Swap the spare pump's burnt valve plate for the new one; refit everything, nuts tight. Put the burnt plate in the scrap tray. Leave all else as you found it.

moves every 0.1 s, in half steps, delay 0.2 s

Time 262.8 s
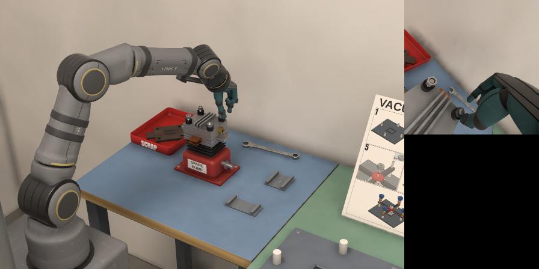C531 R506712630500600500558500582013t506521604i513555605m505537562e432650562

R471500460t511509499
R496498462t503503499
R514498474t500499500
R524500480
R538500487i500497499
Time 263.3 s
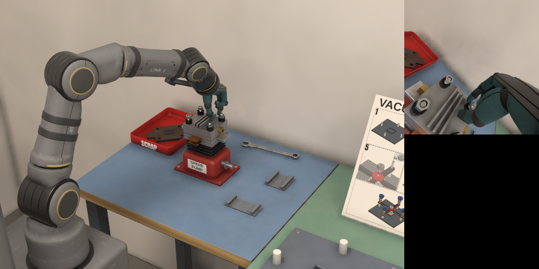C531 R500712627500600501557499582010t515525604i513557605m505537562e427647557

R547502497i500494499
R540500502t499500500i500491499
Ri500496500
R510500502i500499500
Ri500501500
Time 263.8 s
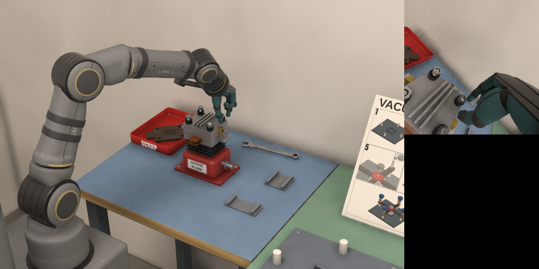C531 R506712625500600500557500582011t513523604i513556605m505537562e431649558

R502500499
Ri500501500
R500490500
R500474500
R487462510
R460460529
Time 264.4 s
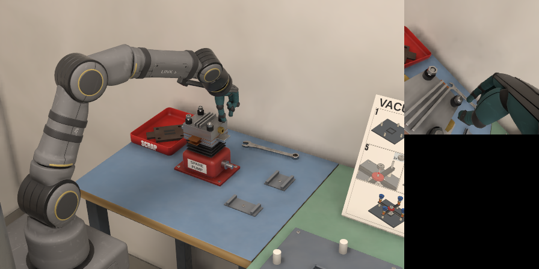C531 R507712625500600500558500582010t513523604i513555605m505537562e432649559

R435472545
R419490554
R431512546
R455530531
R481534515
